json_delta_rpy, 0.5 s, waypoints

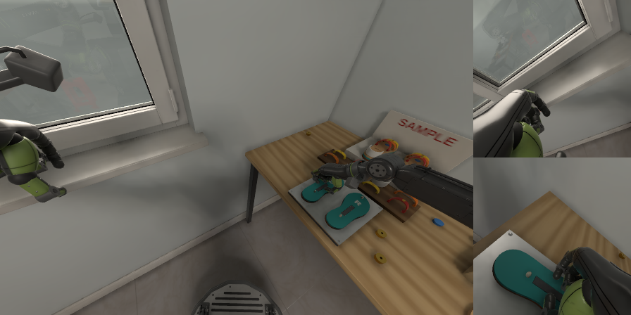R 472 -327 25, -4 1 -100, 84 53 -3, 12, tips 17 29 106, 18 68 107, 7 44 70, -10 40 61, -22 40 55. L 262 299 332, 0 0 -100, -77 -64 0, 38, tips 15 -10 115, 15 -84 116, 6 -44 74, -10 -40 66, -21 -39 59. Base. Head 1 44. Camera 103 1 542, 72 1 -70, 2 -100 0

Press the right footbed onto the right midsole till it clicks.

{"right": {"position": {"x": 12.9, "y": -20.8, "z": 34.1}, "grip": 0.11, "thumb": {"thumb_x": 0.0, "thumb_y": 0.5, "thumb_z": -0.4}, "index": {"index_x": 0.0, "index_y": -3.0, "index_z": 0.0}, "middle": {"middle_x": 0.0, "middle_y": -0.3, "middle_z": 4.2}, "ring": {"ring_x": 0.0, "ring_y": 0.0, "ring_z": 3.7}, "little": {"little_x": 0.8, "little_y": -1.0, "little_z": 5.0}}, "left": {"thumb": {"thumb_x": 0.0, "thumb_y": -0.6, "thumb_z": -0.2}, "index": {"index_x": -0.3, "index_y": 0.6, "index_z": 0.1}, "middle": {"middle_x": 0.0, "middle_y": 0.0, "middle_z": 0.1}, "ring": {"ring_x": 0.0, "ring_y": 0.0, "ring_z": 0.1}, "little": {"little_x": 0.8, "little_y": 0.7, "little_z": -0.9}}, "base": {"forward": 0.0, "left": 0.1, "turn_left": 0.0}}
